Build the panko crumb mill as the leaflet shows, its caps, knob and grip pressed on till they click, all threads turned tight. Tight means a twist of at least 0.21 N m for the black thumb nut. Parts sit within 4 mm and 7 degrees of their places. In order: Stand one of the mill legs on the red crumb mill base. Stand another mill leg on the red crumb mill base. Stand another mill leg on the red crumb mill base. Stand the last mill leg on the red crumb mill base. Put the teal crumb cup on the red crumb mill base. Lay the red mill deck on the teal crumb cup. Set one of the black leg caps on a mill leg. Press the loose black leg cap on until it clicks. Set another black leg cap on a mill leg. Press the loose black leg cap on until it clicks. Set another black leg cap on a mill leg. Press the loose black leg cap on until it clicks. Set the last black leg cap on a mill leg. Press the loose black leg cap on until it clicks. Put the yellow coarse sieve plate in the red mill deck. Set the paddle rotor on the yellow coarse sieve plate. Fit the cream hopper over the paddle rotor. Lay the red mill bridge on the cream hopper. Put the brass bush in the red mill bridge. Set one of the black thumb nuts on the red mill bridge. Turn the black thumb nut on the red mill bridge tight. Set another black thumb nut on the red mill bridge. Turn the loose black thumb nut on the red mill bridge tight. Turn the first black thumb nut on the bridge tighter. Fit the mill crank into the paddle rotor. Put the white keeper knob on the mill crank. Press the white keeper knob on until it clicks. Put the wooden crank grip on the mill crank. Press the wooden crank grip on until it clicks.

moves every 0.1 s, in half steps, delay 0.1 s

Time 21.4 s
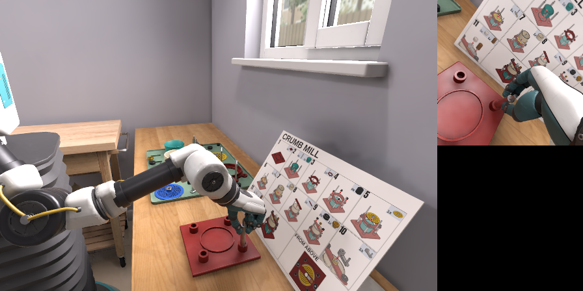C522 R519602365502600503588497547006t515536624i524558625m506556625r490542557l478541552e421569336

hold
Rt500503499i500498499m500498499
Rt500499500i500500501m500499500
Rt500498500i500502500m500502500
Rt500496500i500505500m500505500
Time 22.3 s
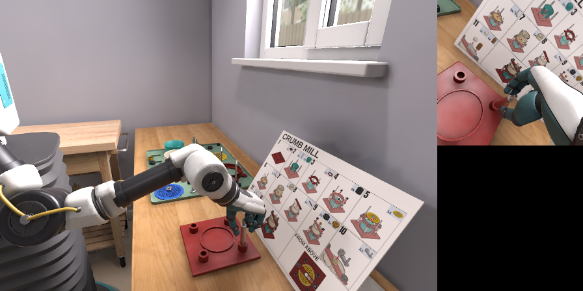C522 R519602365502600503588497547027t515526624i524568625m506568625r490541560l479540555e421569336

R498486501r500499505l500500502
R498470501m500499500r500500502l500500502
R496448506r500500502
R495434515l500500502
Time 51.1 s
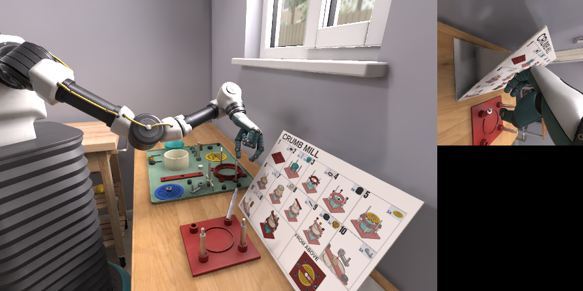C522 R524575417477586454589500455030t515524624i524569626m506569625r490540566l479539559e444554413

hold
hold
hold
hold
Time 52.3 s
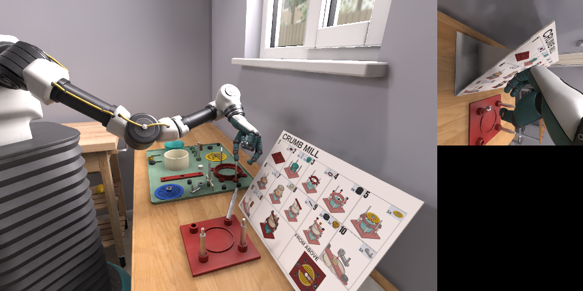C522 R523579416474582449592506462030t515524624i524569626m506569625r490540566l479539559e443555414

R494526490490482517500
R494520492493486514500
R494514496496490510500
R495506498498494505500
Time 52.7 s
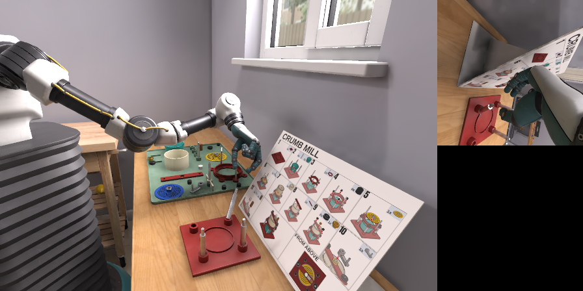C522 R522585414471575441595514472030t515524624i524569626m506569625r490540566l479539559e442556413

R496500500498498501500
hold
hold
hold
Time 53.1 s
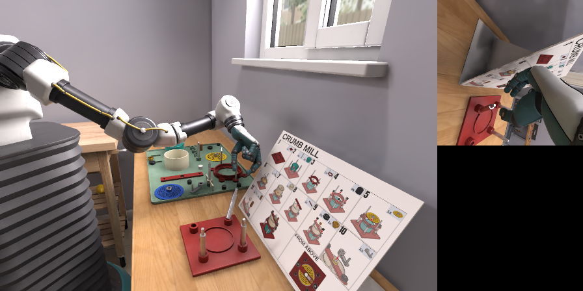C522 R522586414471574439595515474030t515524624i524569626m506569625r490540566l479539559e442557414

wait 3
R496494500
hold
hold
R497496499
hold
R495504493
R490520480
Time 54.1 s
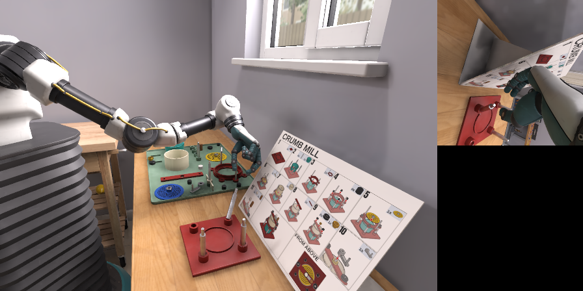C522 R522586414471574439595515474030t515524624i524569626m506569625r490540566l479539559e442557413

R486530471
R485528469
R487524475
R487522479
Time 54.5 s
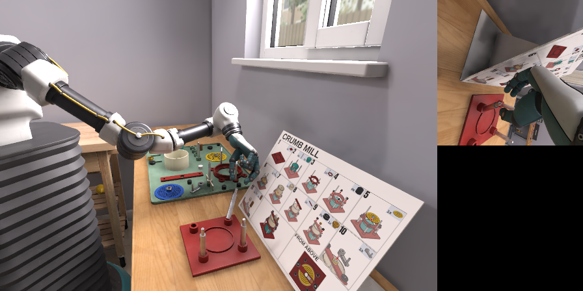C522 R520592408471574439595515474030t515524624i524569626m506569625r490540566l479539559e440560406

R486520482
R488518481
R490518480
R489520479
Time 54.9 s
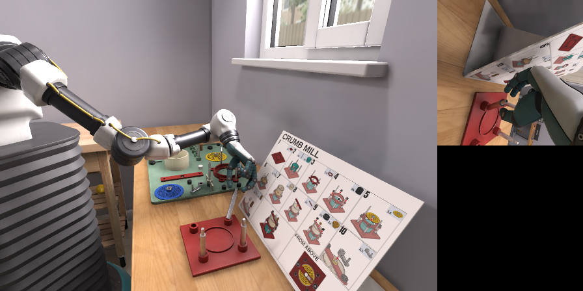C522 R518597404471574439595515474030t515524624i524569626m506569625r490540566l479539559e438561401

R487520479
R488520481
R489514485
hold
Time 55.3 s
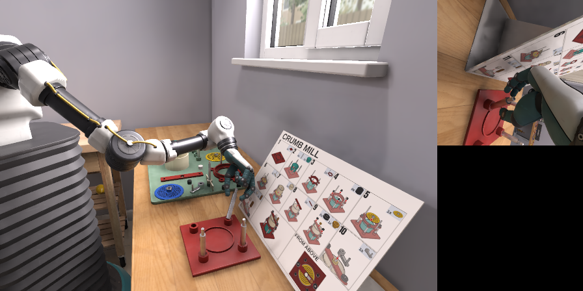C522 R516602400471574439595515474030t515524624i524569626m506569625r490540566l479539559e437563396

hold
hold
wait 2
R496496502t500505500i500495500m500495500
R495496504
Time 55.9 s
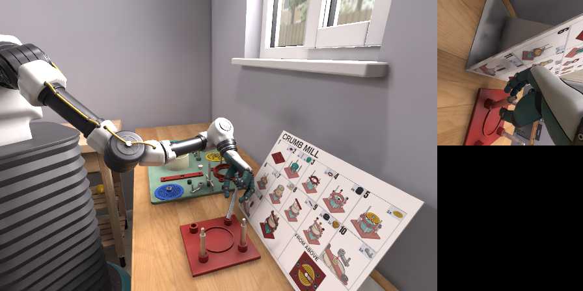C522 R516602400471574439595515474028t515525624i524569626m506569625r490540566l479539559e437563395

Rt500505500i500494500m500495500
Rt500504500i500494500m500495500
R498496501t500504500i500494500m500495500
Rt500504500i500494500m500495500
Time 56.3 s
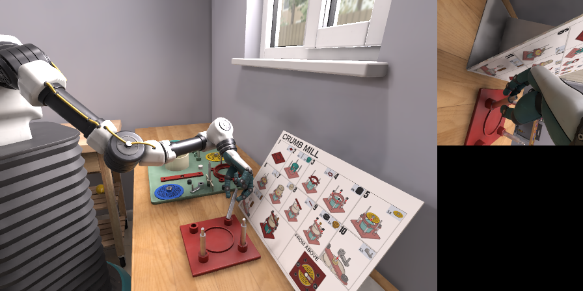C522 R516602401471574439595515474015t515531624i524561626m506562625r490540566l479539559e437563396

Rt500504500i500494500m500495500
Rt500504500i500494500m500495500
Rt500504500i500494500m500500499
Rt500504500i500495500m500502500
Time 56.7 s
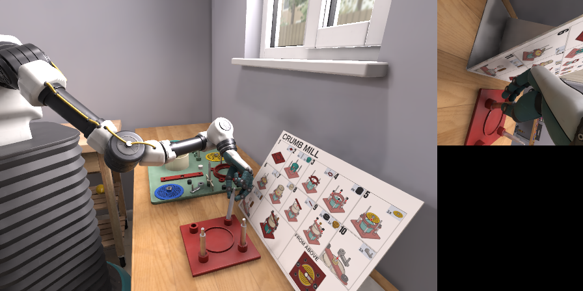C522 R516602401471574439595515474005t515536624i524554626m506557625r490540566l479539559e437563396

Rt500504500
R497492499t499505500
R497474499t499505500
R498450501t499501499i499497499m500499499
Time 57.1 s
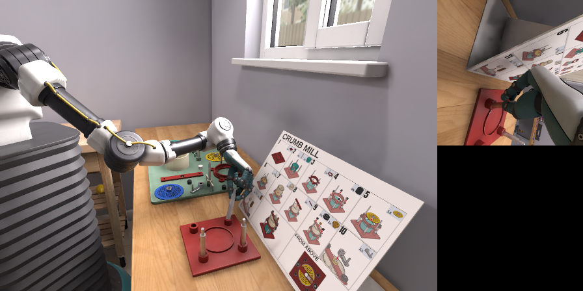C522 R516600401471574439595515474000t515540625i524551626m506560626r490540566l479539559e437562395

R500428506505504496500t500504499m500496499r500500498l500500499
R504418516511508491500r500500497l500500498
R508430525518514486500t501504499l500500497
R511452532521520483500r500500497
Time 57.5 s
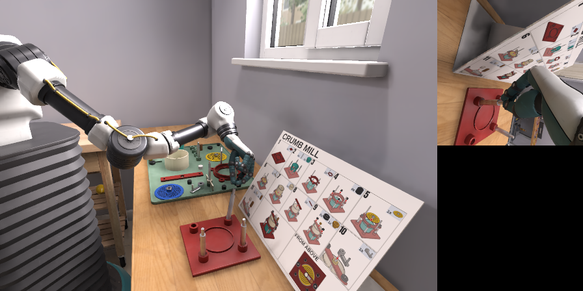C522 R517586404473580446595512470000t515542624i524550626m506556625r490540564l479539557e441557393

R513468536523522482500t501504499m500499500l500501498
R513474536525522481500t501505498i499497498m500498499r500501497l500501498
R513476536524522479500l501501498
R514474533524520479500t501502499i499498499m499500500r500501498l500501498
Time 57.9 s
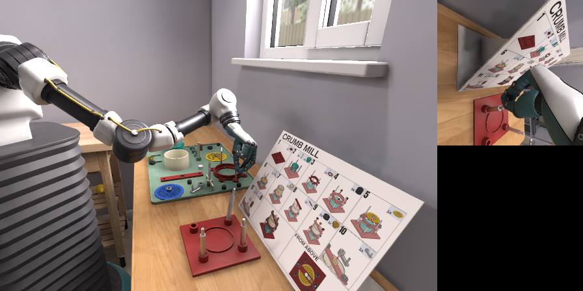C522 R521582412478591465590505456000t515543624i524550625m506555624r490541561l479540555e443555397

R512476534524520479500m500501500
R511478532522520480500
R509482527517516484500l500500501
R506486519512512488500r500500501
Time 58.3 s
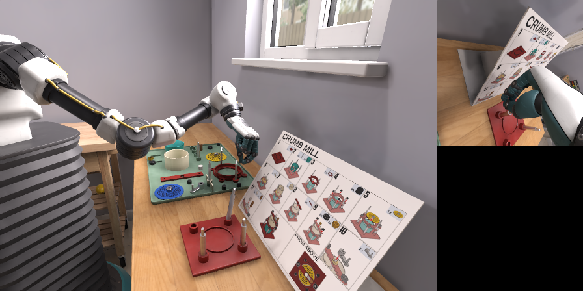C522 R524578419487597481584501445000t515542624i523551626m506555624r490541560l478541554e444554399

R502490510508506494500
hold
hold
hold
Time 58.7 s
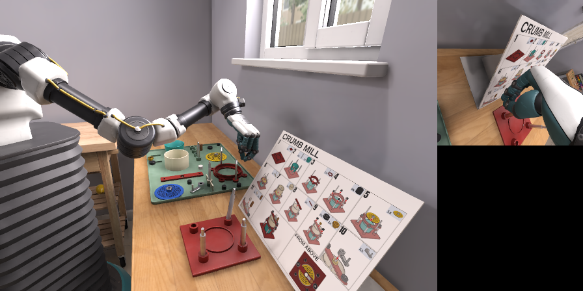C522 R525577421488598486582501443000t515542624i523551626m506556624r490541561l478541555e444553400

R492506508490504498500
R489514515481508497500t501497500i500502500m500503501r500500501l501499501
R486522523475512497500t500488501i502512501m500509501r500499503l501498503
R484524524471514499500t500483501i501518501m500513501r500499505l500499504
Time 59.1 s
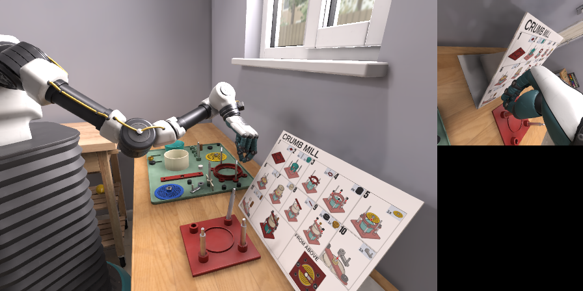C522 R523580423489596476579494439001t515539624i524553626m506559625r490541562l479540556e442557409

R485522521475514497500t500485501i500516500l500499504
R487516516481510497500t500491500l500500502
R492506508488504498500
Rm500501500
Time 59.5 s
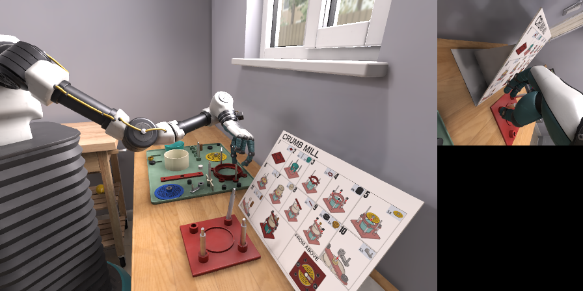C522 R521584426488592463575484435029t515525624i524569626m506569625r490540566l479539559e440559420

R497496499500500500500
hold
hold
B501501495
B504504481
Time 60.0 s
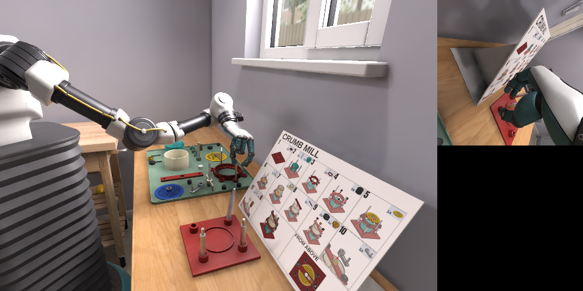C522 R521584426488592463574484435030t515524624i524569626m506569625r490540566l479539559e440558420

B509508463
B512510451
B512511450
B509509459
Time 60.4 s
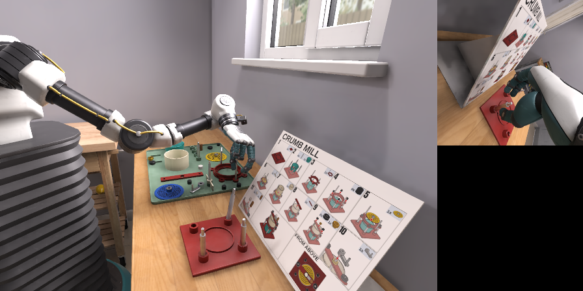C522 R519584409483592465566484427030t515524624i524569626m506569625r490540566l479539559e437558412

B505505476
R498496494
hold
hold
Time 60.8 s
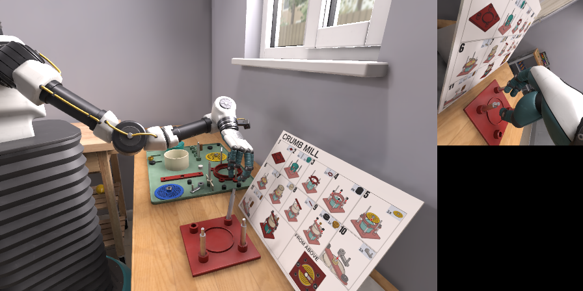C522 R517584401481592466562484423030t515524624i524569626m506569625r490540566l479539559e436558409

hold
hold
hold
hold
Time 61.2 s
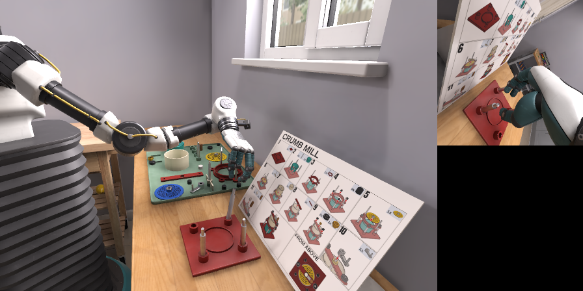C522 R517584401481592466562484423030t515524624i524569626m506569625r490540566l479539559e436558410

hold
hold
R494508496
R492520492
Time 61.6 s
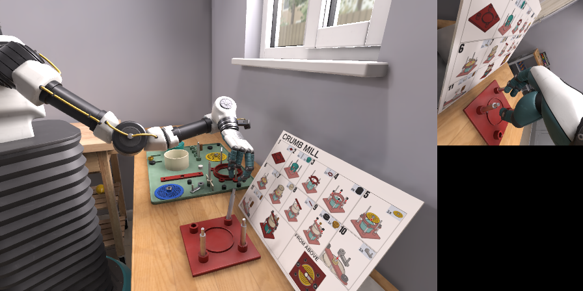C522 R517584401481592466562484423030t515524624i524569626m506569625r490540566l479539559e436559409

R491526489
R491526489
R492524490
R492526490498500501500
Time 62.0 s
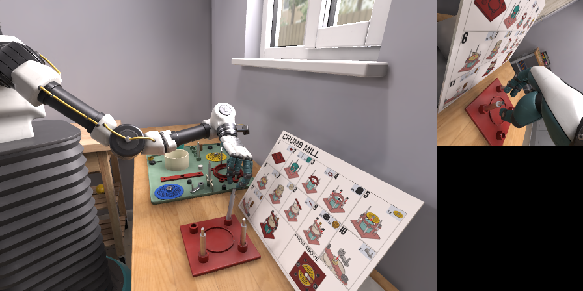C522 R516590399481592466562484423030t515524624i524569626m506569625r490540566l479539559e434561407

R491526489
R491526489
R492526490
R492524490
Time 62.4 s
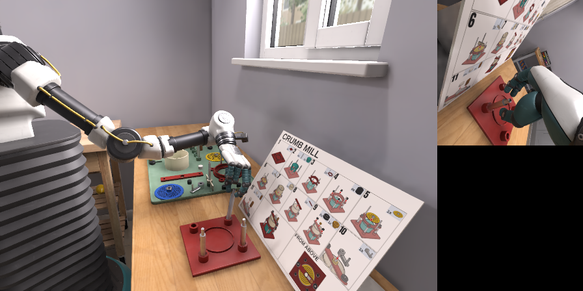C522 R515597397481592465562484423030t515524624i524569626m506569625r490540566l479539559e432563406

R493512494
R497502497
hold
hold
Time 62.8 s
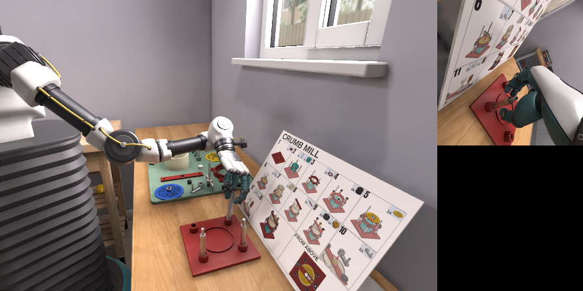C522 R515600396481592465562484423030t515524624i524569626m506569625r490540566l479539559e432564405

hold
Rt500505500i500494500m500495500
hold
Rt500505500i500494500m500495500
Rt500504500i500493500m500495500
Rt500504500i500494500m500495500
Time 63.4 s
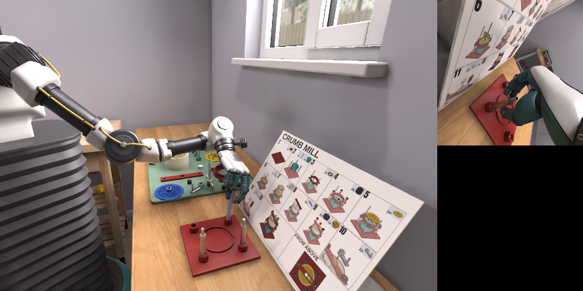C522 R515600396481592465562484423019t515529624i524563626m506564625r490540566l479539559e432564405

Rt500504500i500493499m500495500
Rt500504500i500493499m500495500
Rt500504500i500494500m500495500
Rt500504500i500495500m500500499
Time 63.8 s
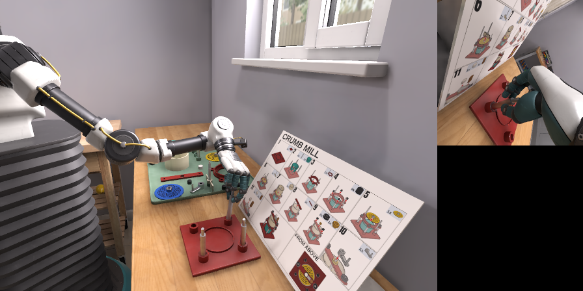C522 R515600396481592465562484423008t515534624i524555625m507559626r490540566l479539559e432564405

Rt500505500i500496500m500502500
Rt500505500
Rt500505500
R495494498503500497500t500505500
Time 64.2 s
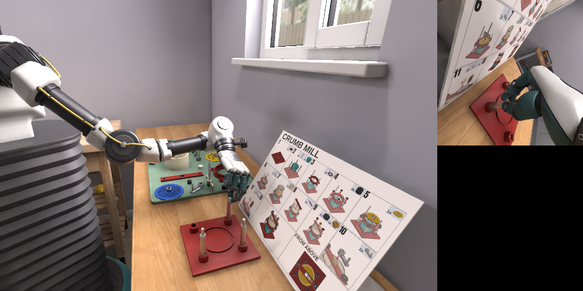C522 R515600396481592465562484423001t515539624i524550626m507559625r490540566l479539559e432564405

R493494494508500494500t500505498i499497499m500496499
R491492489516500491500t501510496i498495498m499493498r500500497l500501498
R491492484520500490500t501513494i498493497m499492497l501500497
R489492485523500488500t501504499i499497499m500498500l501501497
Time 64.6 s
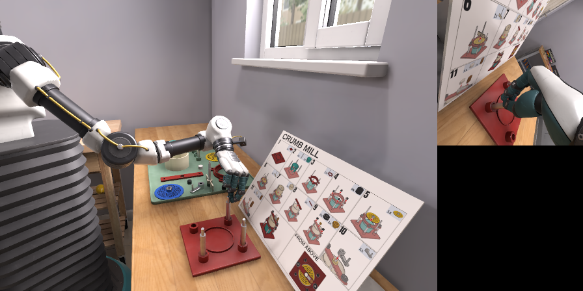C522 R514599394485595472561487422000t515543623i524550625m506555624r490540564l478539558e430564396

R488494486525500487500t501501500i499498499m500501500r500500497l501501498
R487494484525500487500t501500500i499496499r500500497l500500498
R486496482523500488500r500501498l500500498
R487496484521500489500m500499500
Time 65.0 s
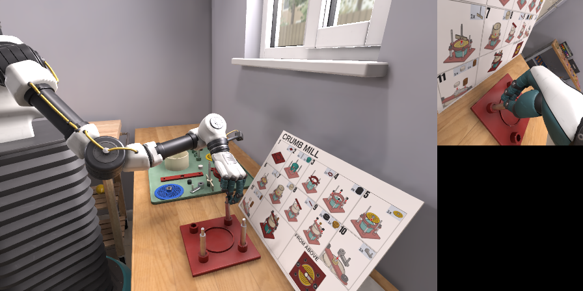C522 R513599392494599489561494421000t514543624i524550626m506557625r490540561l479540555e427561378

R488498488520500490500t501507498i498494498m500496499
R490498491515500494500t500513496i497492497m500493498r499501499l500501499
Rt500513495r499501498l500501498
Ri498491497m499493497r500501497
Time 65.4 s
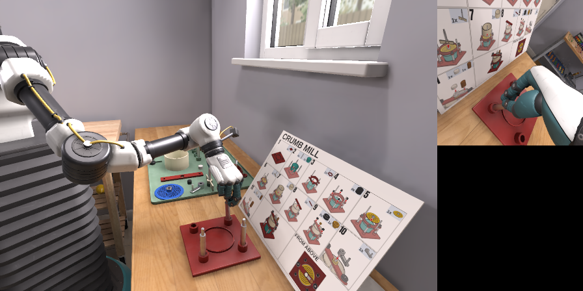C522 R512599391501600501561500421000t517543624i524550626m507557625r490541560l479540554e426553367

R492500497t500513495l500501498
Rr500501498l500501498
hold
Rt499505498i498497499m500497498r500500501l501499501
Rt498492500i499508500m500505499r500500504l501498505
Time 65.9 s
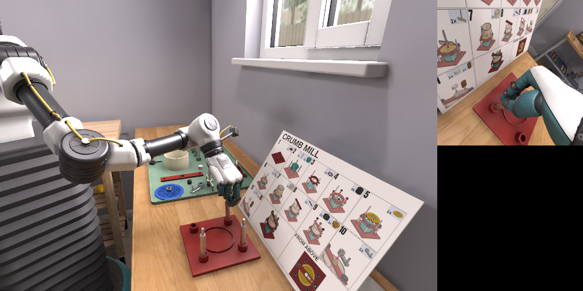C522 R512599391501600501561500421000t517544624i525550626m506557625r490542557l478542551e426553366

Rt498483501i499517500m500510500r500498508l500499505
Rt497481500m500511500l500499504
Rt496483501i499512500
Rt499494500m500503500r500500502l500500502
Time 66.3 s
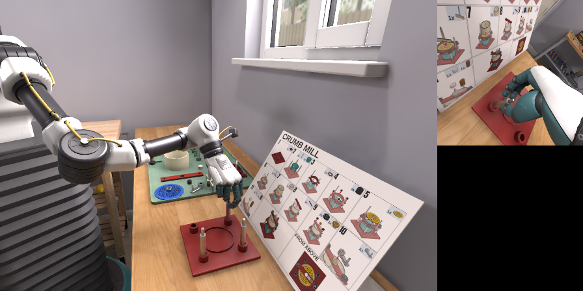C522 R511599390500600501561501421023t516528624i524565626m506567625r490540564l478540557e426553366

Rt500499500r500500502l500500502
Rt500502500
hold
hold
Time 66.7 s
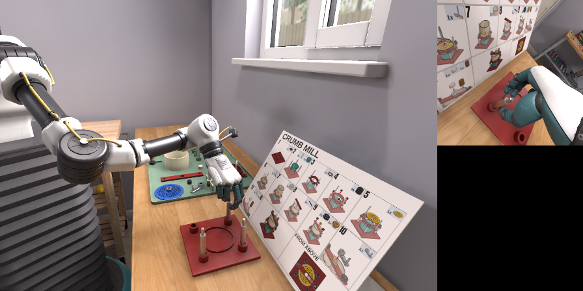C522 R511599390500600501561501421028t515525624i523568626m506568625r490540566l478540559e426553366

Rl501499501
hold
hold
hold
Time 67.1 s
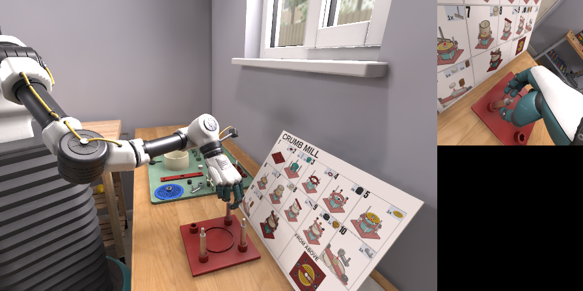C522 R511599390500600501561500421027t515525624i523568626m506568625r490540566l479539559e426553366

hold
hold
hold
hold
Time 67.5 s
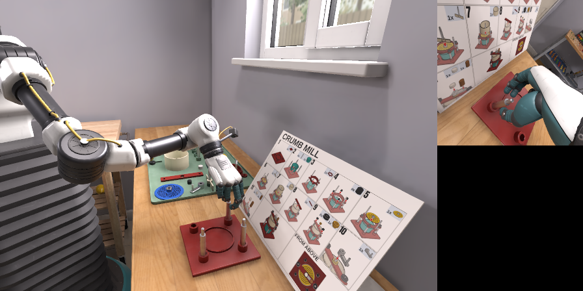C522 R511599390500600501561500421027t515525624i523568626m506568625r490540566l479539560e426553366

hold
hold
hold
hold
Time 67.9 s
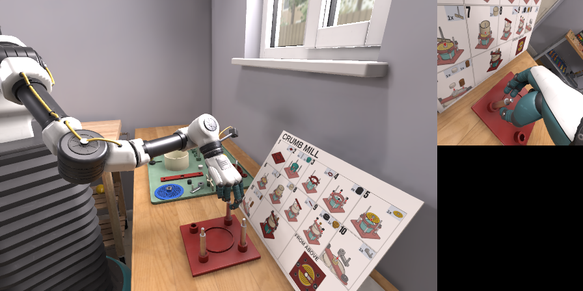C522 R511599390500600501561500421027t515525624i523568626m506568625r490540566l479539560e426553366

hold
hold
hold
hold
